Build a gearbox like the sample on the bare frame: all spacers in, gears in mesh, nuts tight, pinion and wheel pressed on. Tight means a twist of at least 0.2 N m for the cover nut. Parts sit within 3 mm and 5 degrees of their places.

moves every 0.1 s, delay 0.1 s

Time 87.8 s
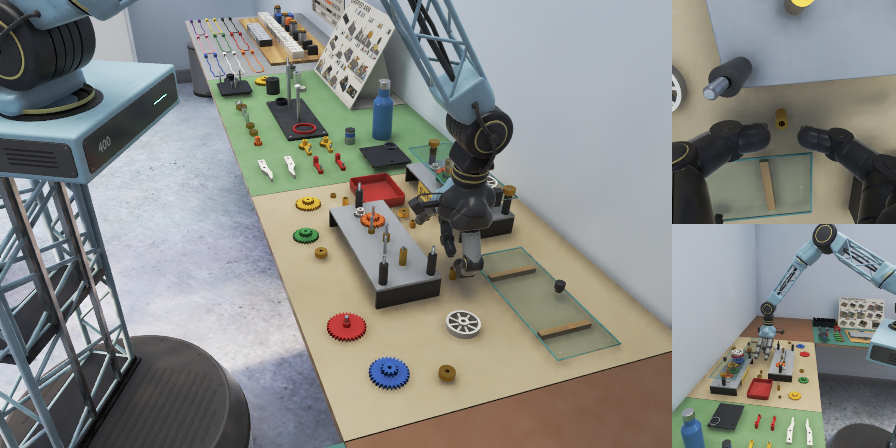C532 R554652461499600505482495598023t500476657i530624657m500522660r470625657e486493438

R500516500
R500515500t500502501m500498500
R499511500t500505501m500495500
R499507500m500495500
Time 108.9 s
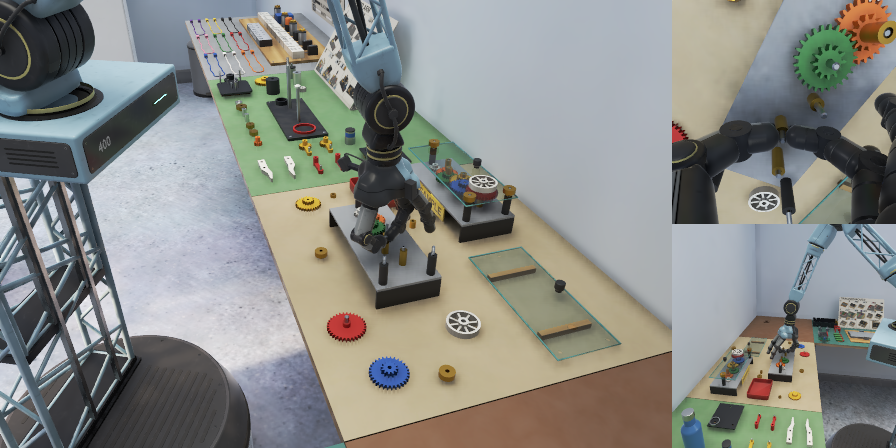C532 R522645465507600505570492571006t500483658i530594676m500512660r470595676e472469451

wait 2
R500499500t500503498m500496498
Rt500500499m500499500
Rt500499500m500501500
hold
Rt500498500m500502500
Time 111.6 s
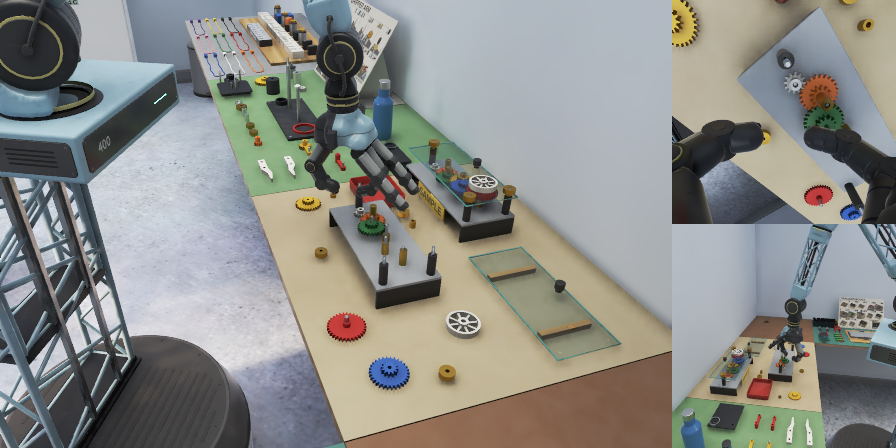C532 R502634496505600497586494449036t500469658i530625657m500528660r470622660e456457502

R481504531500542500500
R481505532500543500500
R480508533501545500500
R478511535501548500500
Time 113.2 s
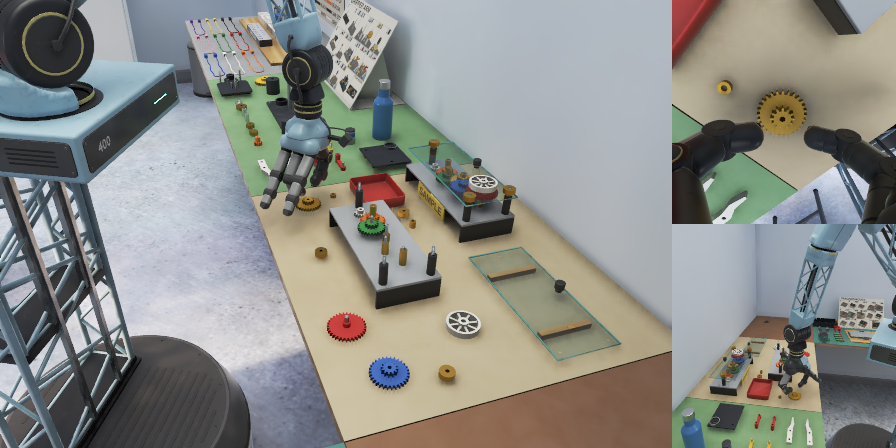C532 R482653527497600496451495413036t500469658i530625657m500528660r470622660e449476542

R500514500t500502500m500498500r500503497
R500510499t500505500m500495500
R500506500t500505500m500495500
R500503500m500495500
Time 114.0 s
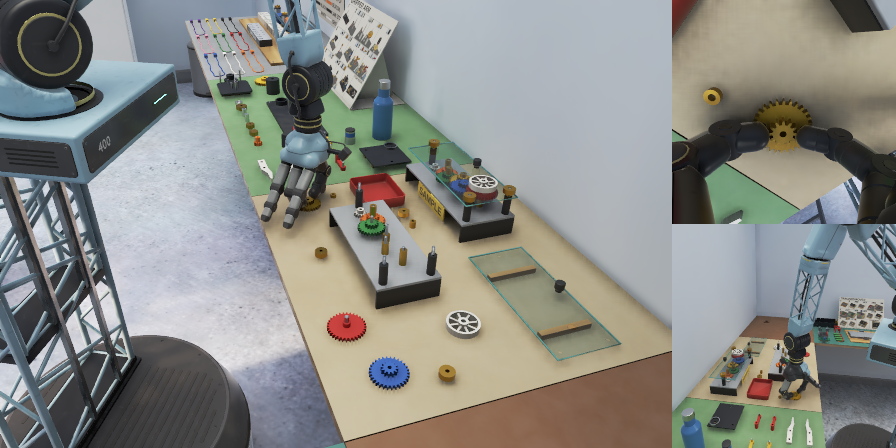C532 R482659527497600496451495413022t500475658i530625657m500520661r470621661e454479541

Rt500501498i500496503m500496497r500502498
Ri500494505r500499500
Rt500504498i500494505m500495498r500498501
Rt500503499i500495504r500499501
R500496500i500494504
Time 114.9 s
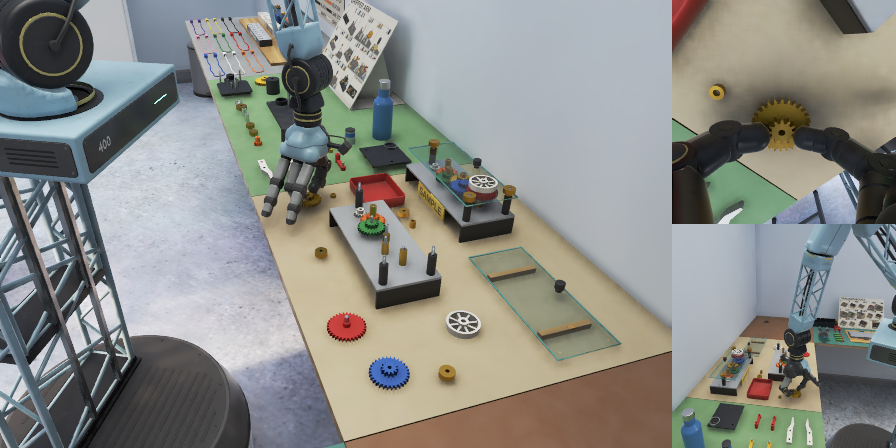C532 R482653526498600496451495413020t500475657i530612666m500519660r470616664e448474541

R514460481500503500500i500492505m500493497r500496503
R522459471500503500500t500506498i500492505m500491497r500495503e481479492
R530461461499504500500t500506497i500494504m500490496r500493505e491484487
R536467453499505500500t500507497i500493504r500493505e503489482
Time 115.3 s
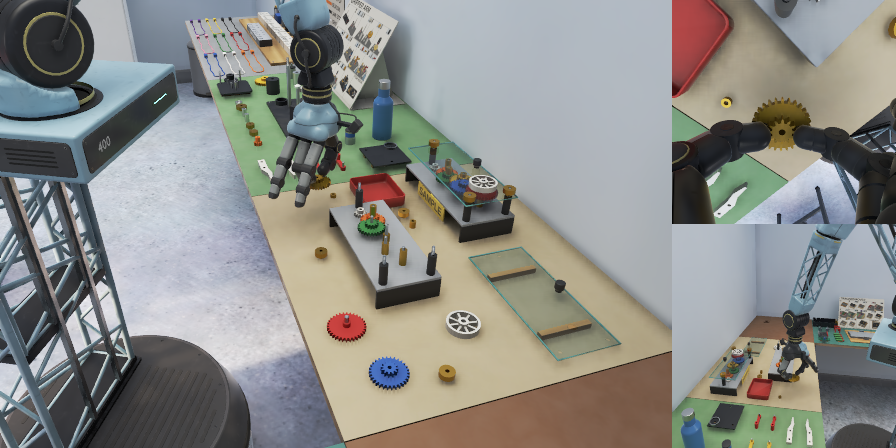C532 R491636516498600497447496415019t500476658i530604672m500519661r470611668e441465536

R540474448500506501500i500493504m500489495r500492505e515495478
R542483445500505500500i500493503r500496502
R543491444499505500500
R542500444499505500500i500497501r500497501
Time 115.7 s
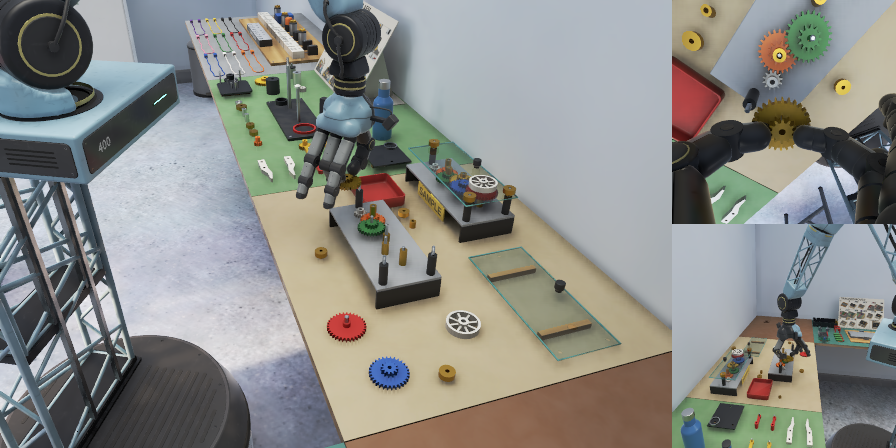C532 R507629494497600497441496420019t500476658i530596676m500519661r470604672e450465527

R541508446500504500500r500495503
R534515456500503500500
R523519471500502499500r500495502
R511516486r500498501
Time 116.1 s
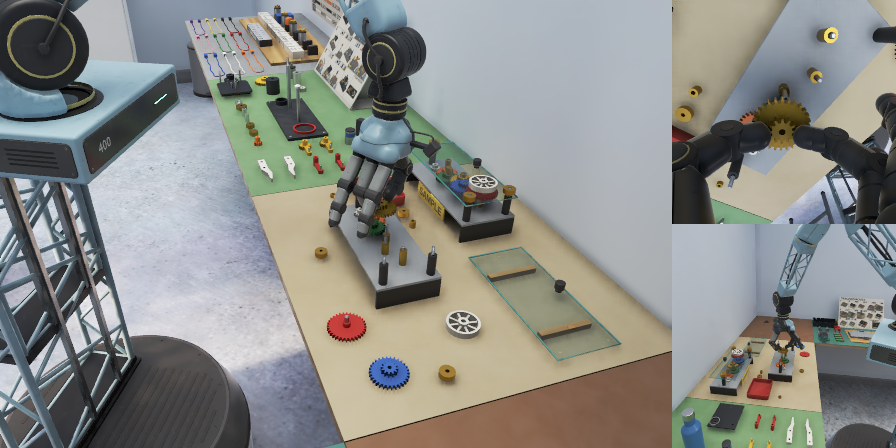C532 R521634476496600497437495423019t500476658i530595676m500518661r470599675e465473518

hold
R500501499r500498501
Rr500498500
hold
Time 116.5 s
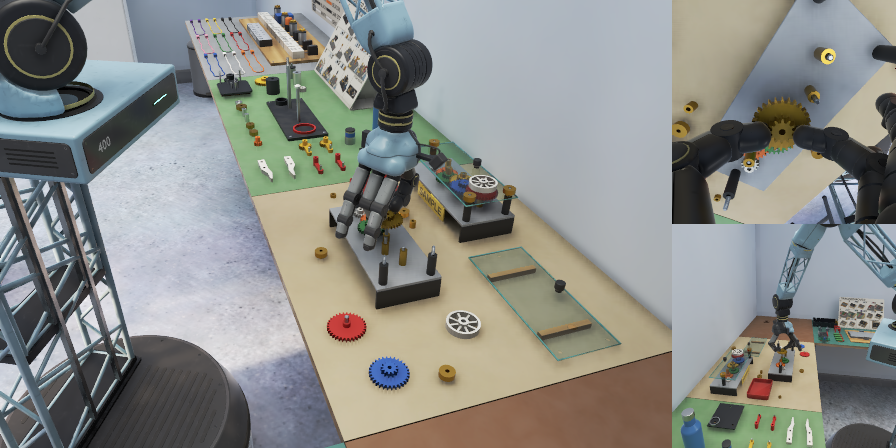C532 R522636475497600497437496423019t500476658i530595676m500518661r470596676e467474517

R500500500r500498500
R500502500499494501500
R500504500498489501500
R500506500498491501500
R500506500
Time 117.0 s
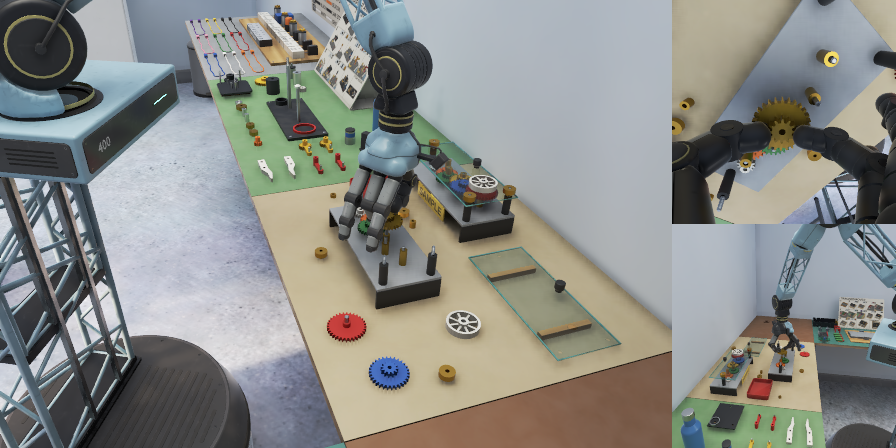C532 R522637475497600495444494417019t500476658i530595676m500518661r470594676e467475518

R500508500
R500509500
R500510500
R500509500
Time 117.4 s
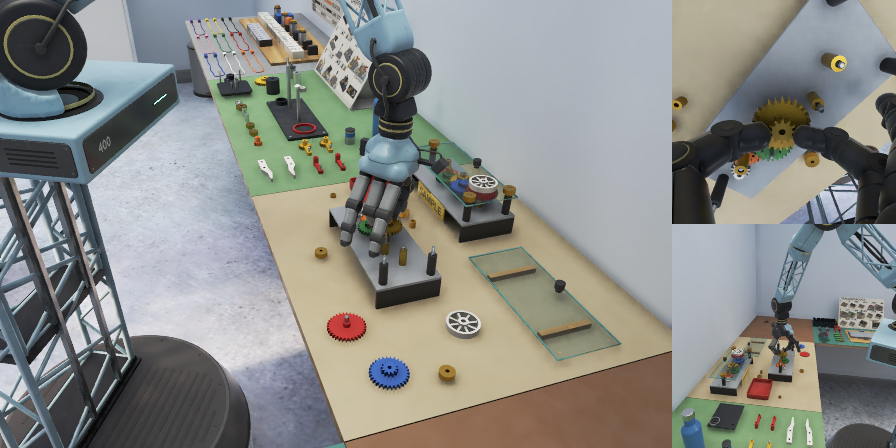C532 R522640475496600494445493417019t500476658i530595676m500519661r470594676e469478518

R500508500
R500505500
hold
hold
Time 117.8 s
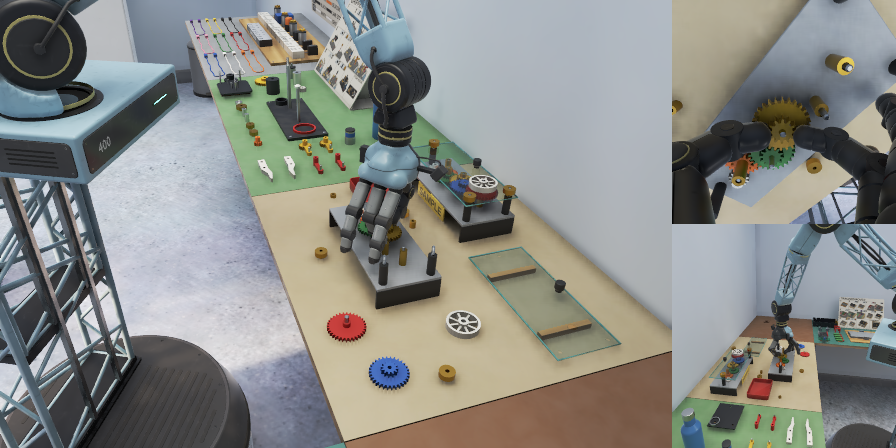C532 R522643475496600494445493417019t500476658i530595676m500519661r470594676e471479517

hold
Rt500503498m500494497
R500499500t500499500m500499500
Rm500501500
R500499500t500499500
Rt500498500m500502500
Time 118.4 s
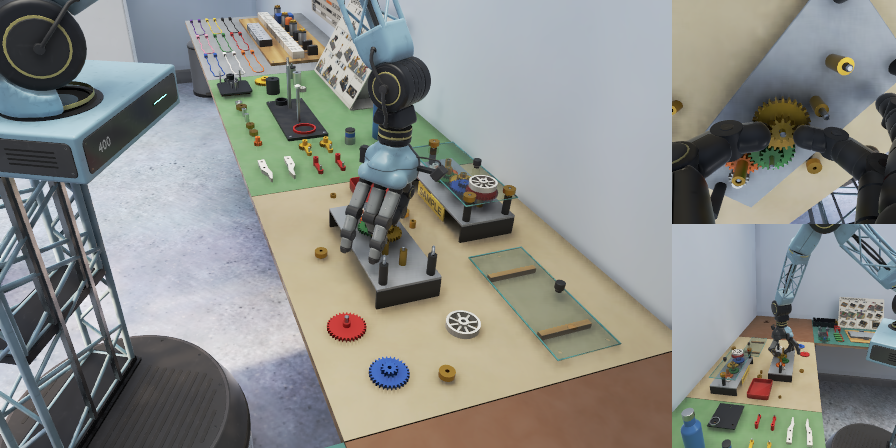C532 R522643475496600494445493417021t500475658i530595676m500519661r470594676e471479517

Rt500496500i500512494m500505500r500513494
Rt500494500i500517491m500508499r500520489
Ri500517490r500517490
Rt500498500i500516489r500516489
Ri500513490r500512492
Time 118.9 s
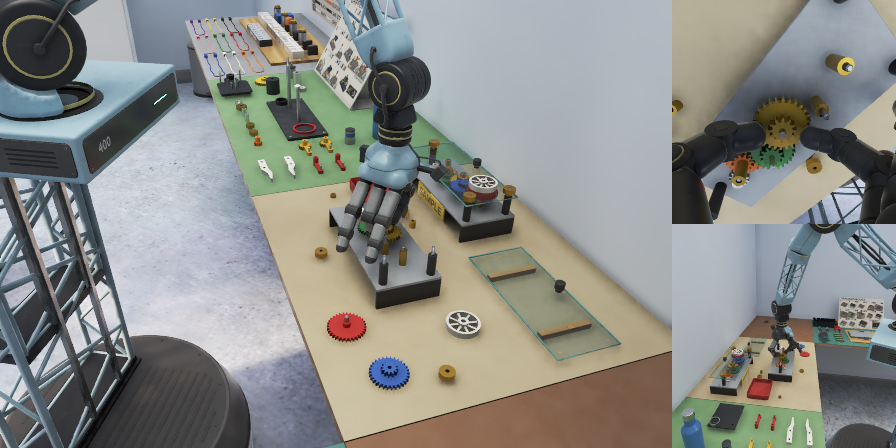C532 R522643475496600494445493417033t500470658i530612667m500526660r470612666e471479517

Ri500510492r500509493
R500495498r500505496
R500486496r500503497
R499478484t500499500m500501500
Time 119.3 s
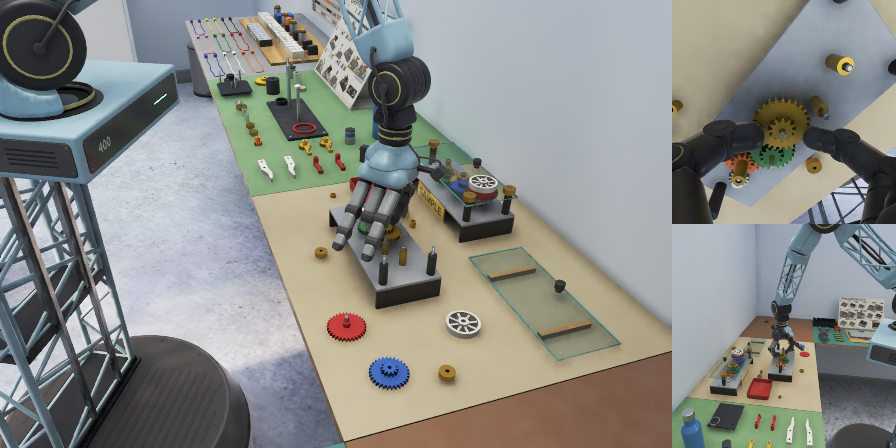C532 R522642475496600494445493417034t500470658i530624658m500527660r470622660e469477517

R498474466i500501499e495485483
R497477448e501486472
R497483438501501500500e507490464
R497491435
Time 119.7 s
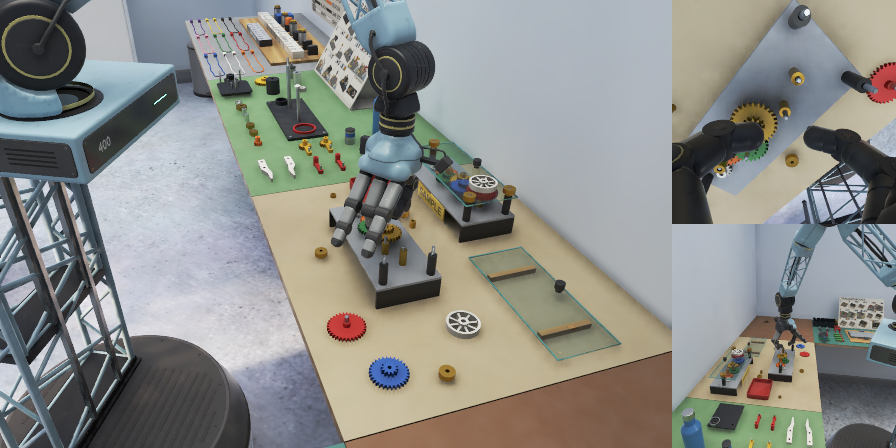C532 R522632460497600494445494417035t500470658i530624657m500528660r470622659e469472507

R497497434
R496502434
R496507434500501500500
R497513435
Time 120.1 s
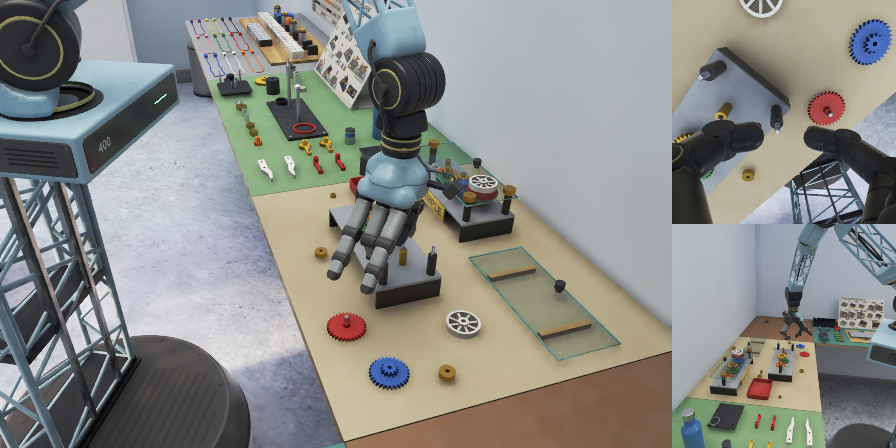C532 R520631433497600495445494417035t500470658i530625657m500528660r470622659e476473489

R497519436500501500500
R497527442
R497535450
R498537465
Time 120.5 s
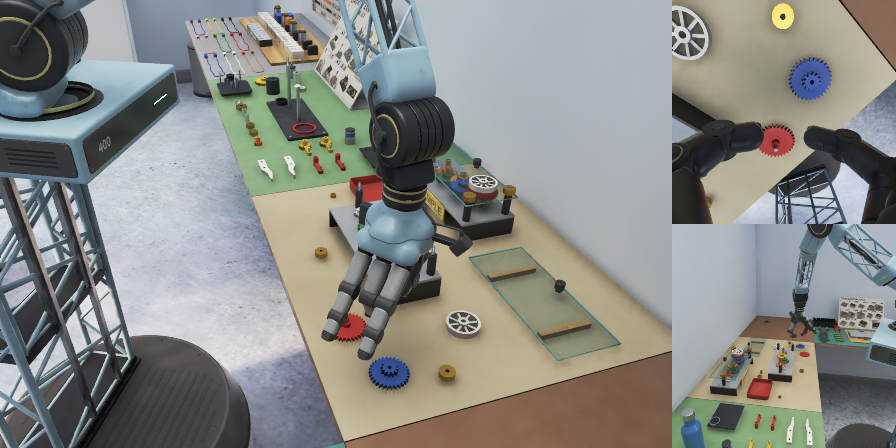C532 R519640408496600496444495417036t500470658i530625657m500528660r470622659e485482469

R499532481
R500522493e509515490
R500510499e504507498
Re501501501
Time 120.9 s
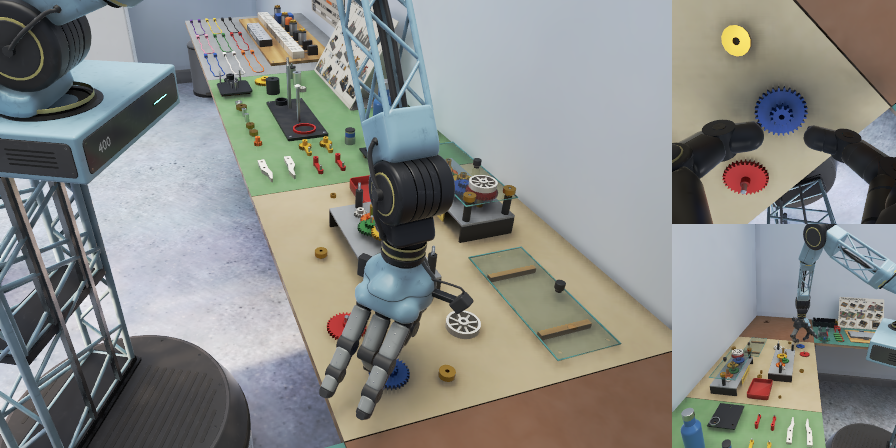C532 R519652400496600496444495417036t500470658i530625657m500528660r470622659e489490463

hold
hold
R499507500
R499513500500501499500
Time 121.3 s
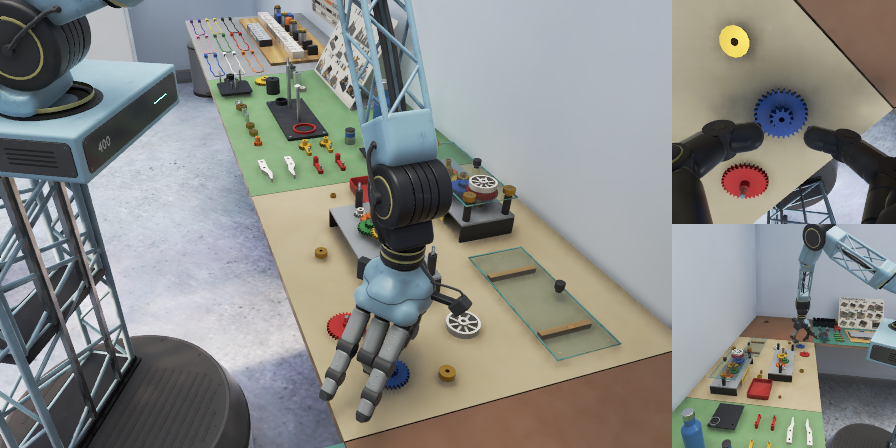C532 R519652401497600496444495418036t500470658i530625657m500528660r470622659e489490463

R499516500
R500514500t500502500m500498500r500503498
R500510500t500506500m500495500
R500507500t500505500
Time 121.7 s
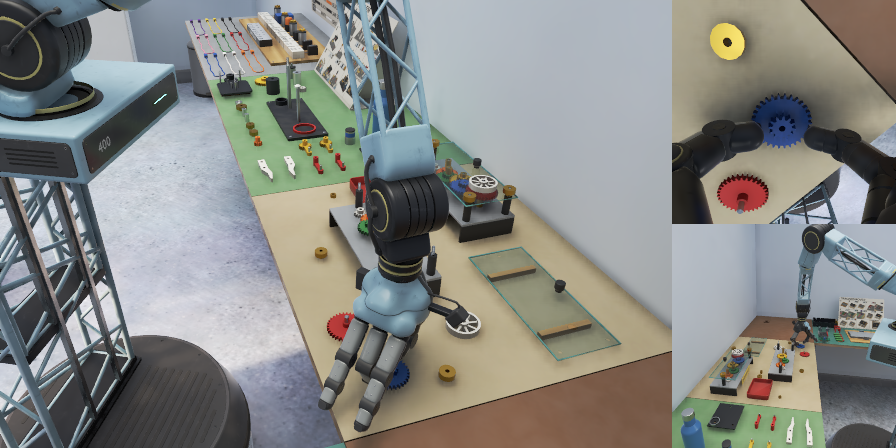C532 R519658401497600496443495418034t500470658i530625657m500527660r470623658e491493460

Rt500504500m500495500
Rt500503500m500495500
Rm500495500
Rt500503500m500495500
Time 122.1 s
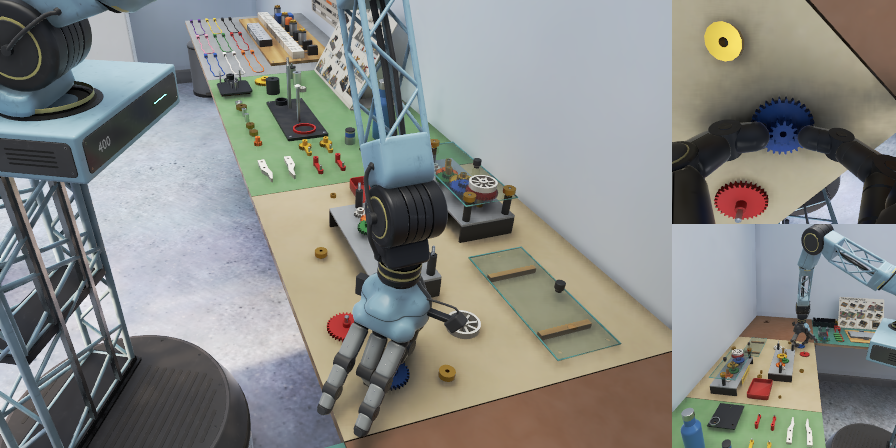C532 R519659401497600496443495418023t500475658i530625657m500521660r470625657e491494460

Rt500499499m500498499
Rt500501498i500496504m500496497r500496504
Ri500494505r500493506
Rt500504499i500493506m500495499r500493506
Ri500494505r500495504
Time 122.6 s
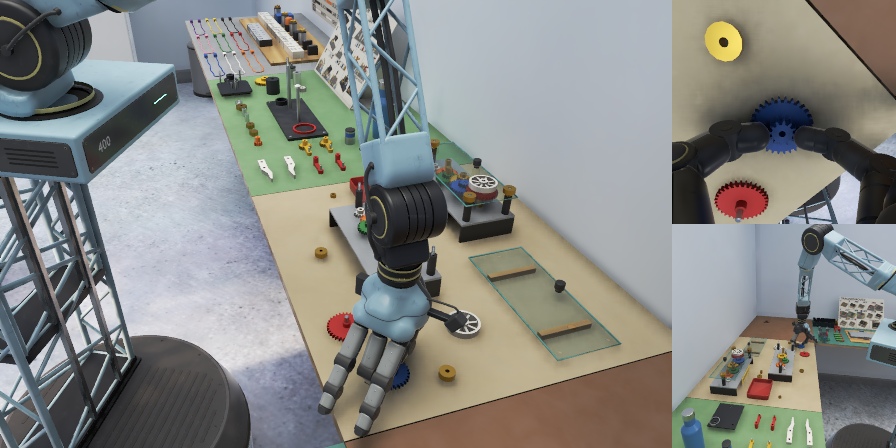C532 R519659401497600496443495418021t500475657i530620661m500519659r470620661e491494460

R500497500i500493505m500496499r500495504
R500491500t500503499i500495504r500495504
R500482502t500504499m500495498
R500472506i500496502m500494498r500497502
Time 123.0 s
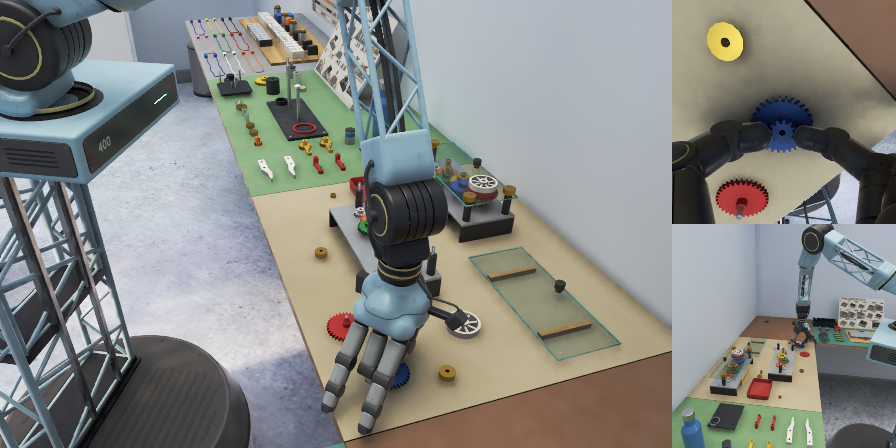C532 R519657401498600496443495418020t500476658i530614666m500519660r470614666e490491461

R500464513t500505498i500497502m500493497
R501457521500501500500i500496503m500492497r500497502
R501455534500502501500t500506497i500493504m500491496r500495503
R502456546500502501500i500494504m500490495r500494504
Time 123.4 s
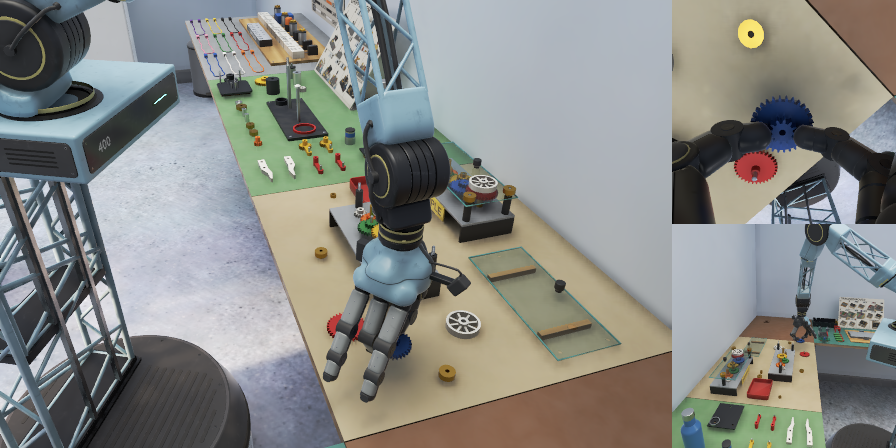C532 R519642407498600496442495419019t500476658i530610669m500519660r470611668e482479472

R503463557500502501500t500507497i500495503m500489495r500493504e476475553
R503471564500503500500i500494503r500493504e476480554
R503482569i500496502e477486553
R503491571500502501500i500496502r500494503
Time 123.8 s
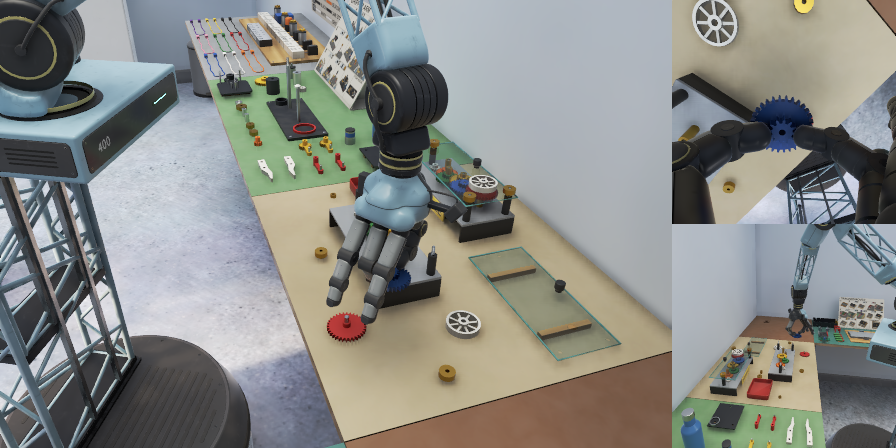C532 R520628430498600496439495421019t500476658i530602673m500519660r470603673e472470493

R503501570500502501500i500496502
R502512567501503501500
R502520554501502500500i500497501r500496502
R502523534i500497501
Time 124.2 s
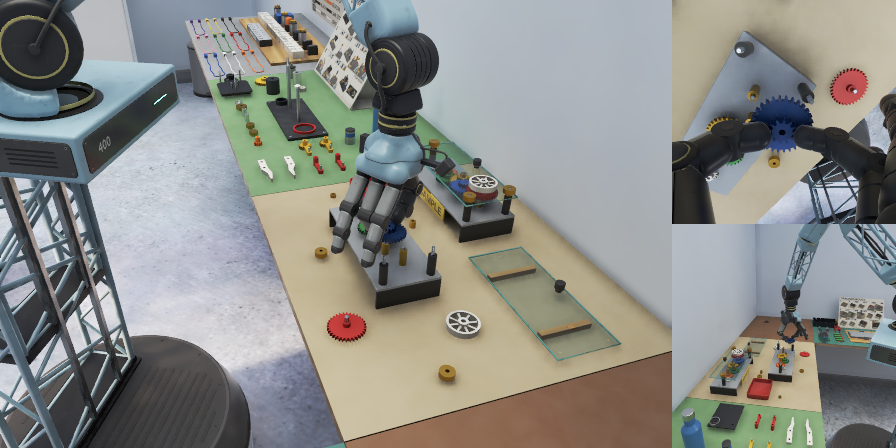C532 R521629458497600496436495423019t500476658i530598675m500519660r470598675e467471509

R501518516
R500510505
hold
hold
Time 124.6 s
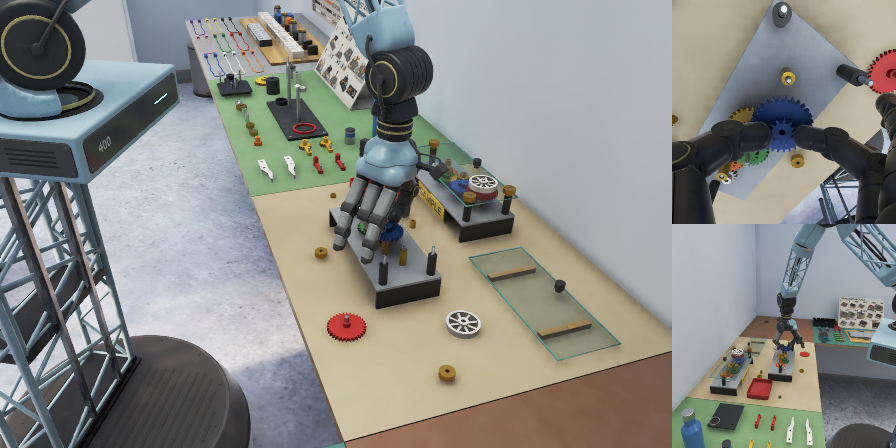C532 R521636464497600496436495423019t500476658i530595676m500519660r470596676e469474511

hold
hold
R500502500
R500505500501500499500
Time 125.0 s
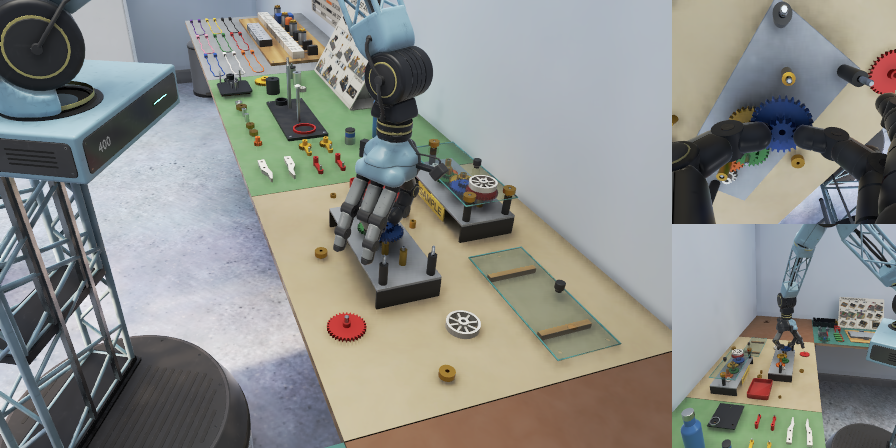C532 R521636464497600496436495423019t500476658i530595676m500519660r470596676e469474511

R500507500
R499507499
R499508500
R500509500
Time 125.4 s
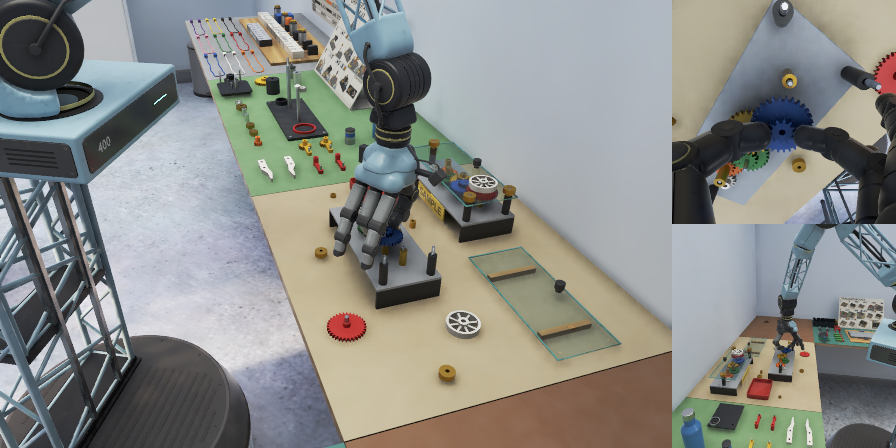C532 R521639465498600497436497423019t500476658i530595676m500519660r470596676e471475509

R500508500
R500505500
hold
hold
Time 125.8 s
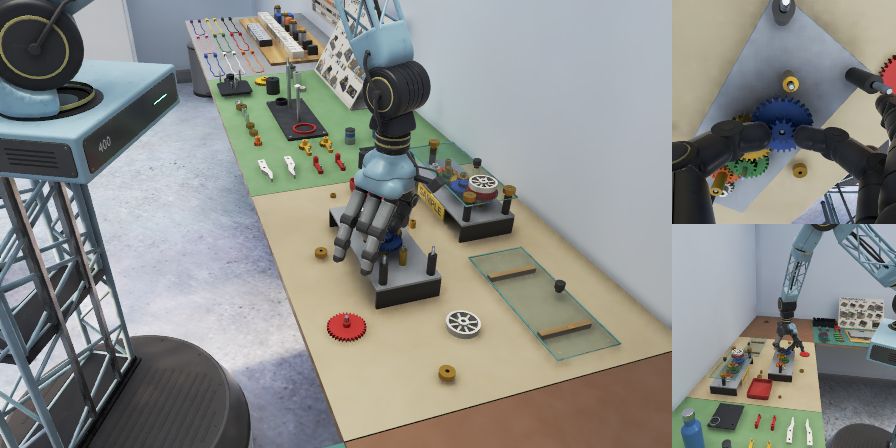C532 R521641465498600497436497423019t500476658i530595676m500519660r470596676e473476509

hold
Rt500504498m500494497
R500499500t500500501m500499500
Rt500499500m500501500
Rt500499500
Rt500498500m500502500
Rt500496500i500512494m500505500r500512493
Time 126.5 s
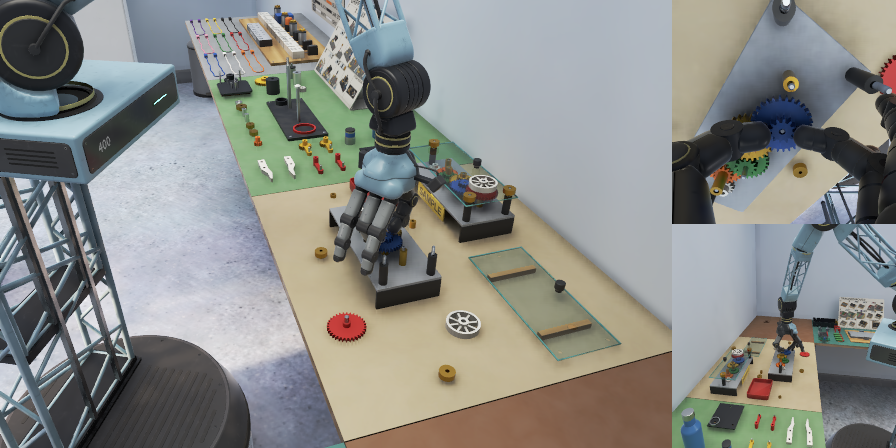C532 R521641465498600497436497423021t500475659i530595676m500519661r470596676e472476509

Rt500494500i500519489m500508500r500517490
Rt500495499i500522486r500520487
Rt500497499i500516489r500516489
Ri500511491r500512491
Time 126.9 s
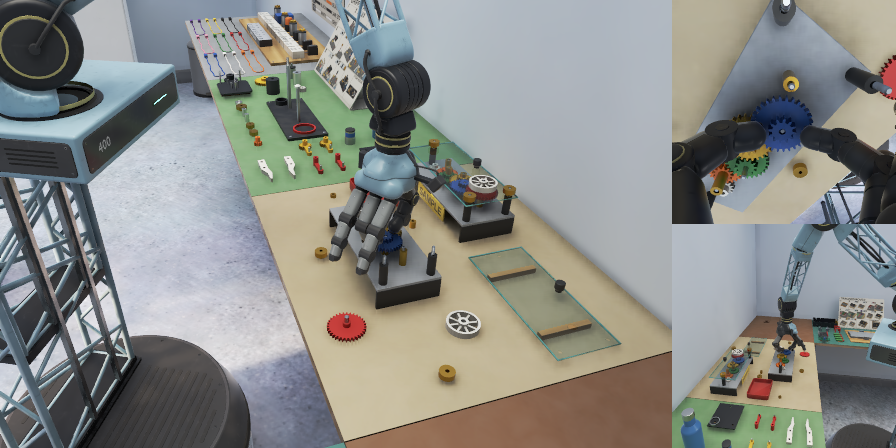C532 R521641465498600497436497423033t500470658i530615665m500527661r470613666e472476509

Ri500507495r500508494
R499495498r500505496
R498487496500499500500
R493481485500496500500t500505500i500501499m500496499r500501499
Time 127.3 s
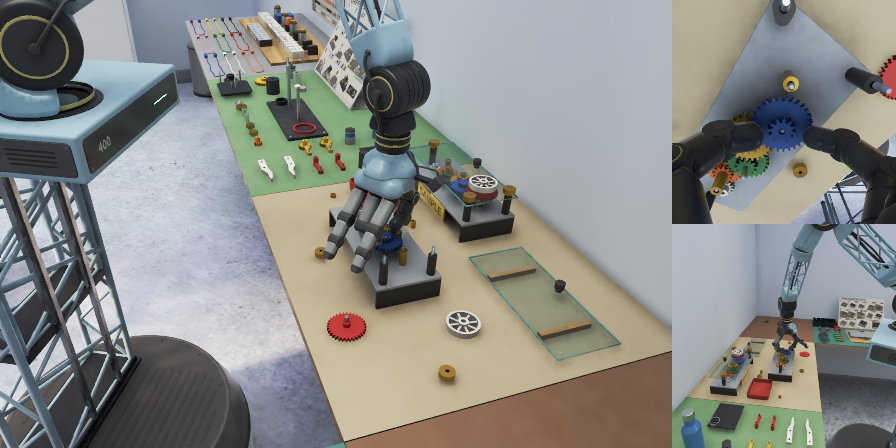C532 R521640464498600497436497423035t500470657i530624657m500527661r470624658e471475508

R485480469500491501500m500495499
R478484453500488501500t500505500e495482468
R474491445500486501500t500499500m500499500
R473502445499486501500t500500499i500498502m500497499r500498502
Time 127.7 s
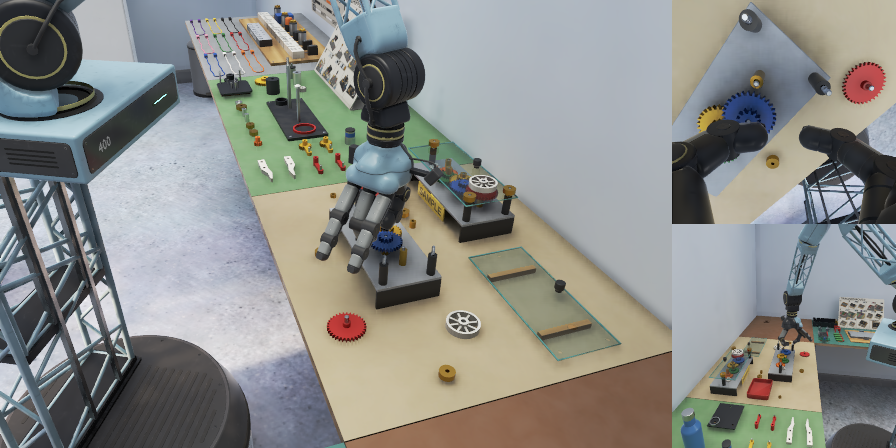C532 R515633450498600497447496415026t500474657i530624657m500523660r470624657e469468496

R475511447499486501500t500499500i500501500m500499500r500501500
R477523453499488501500e516509455
R483536464500492500500t500502500i500498502m500496499r500499501e523519457
R489543478500495500500t500501500i500499500m500500501r500499500e524525462
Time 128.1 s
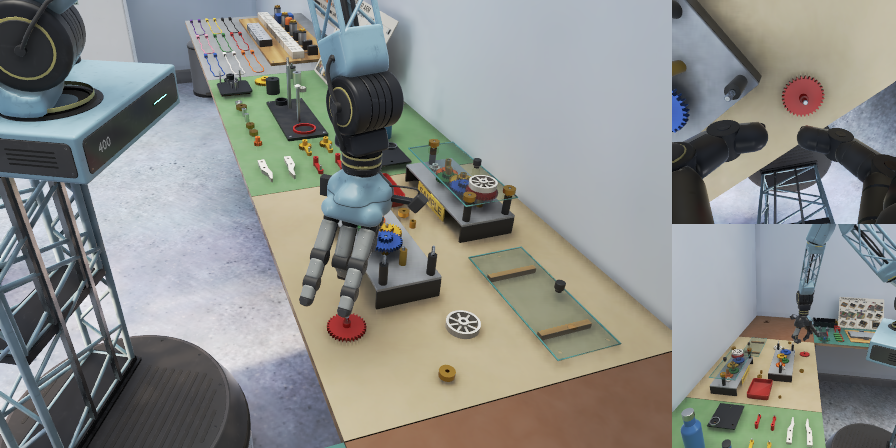C532 R505639430498600496464495407026t500473657i530625657m500522660r470625657e475470477

R494537490m500499500e519522471
R498523497t500502501i500502498m500502501r500502498e511514483
R500509500i500503497r500503497e505506493
R500503500t500501500i500503497r500503497e501502498
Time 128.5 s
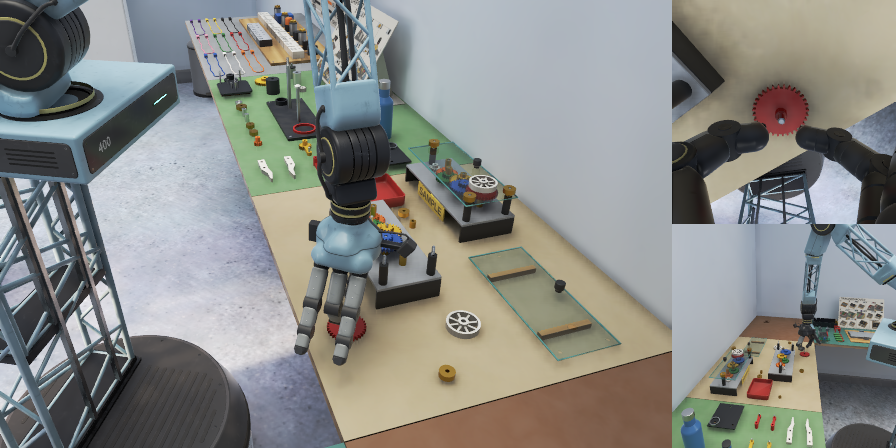C532 R503652426498600496467495406023t500475658i530620661m500521660r470620661e481477469

Ri500505496r500505496e499499499
Rr500503497
R500500500i500505496
R500506500i500504496r500505496
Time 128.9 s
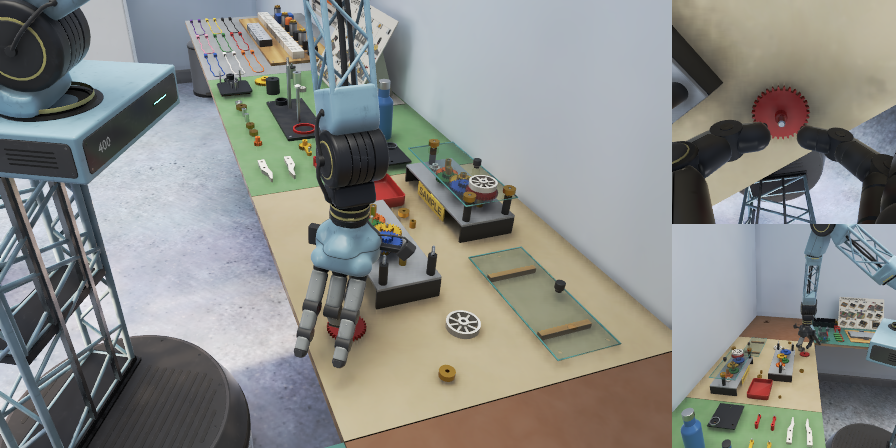C532 R503652426498600496466495406023t500476658i530622659m500522660r470620661e480477469

R500512500i500502498r500503497
R500515500
R500514501t500501500m500498500r500504496
R499511500t500505500m500495500
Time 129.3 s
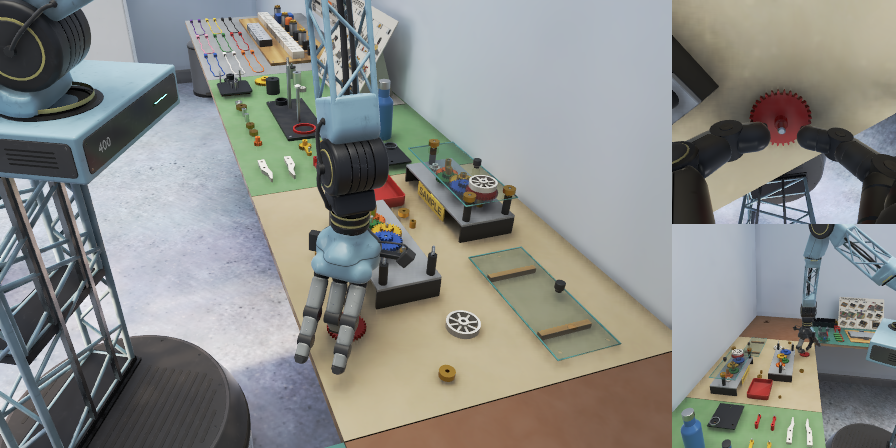C532 R503657426498600496467495406023t500475658i530625657m500522660r470619662e483481466

R500507500m500495500
R500503500m500495500
Rt500503500m500495500
Rt500503500m500495500
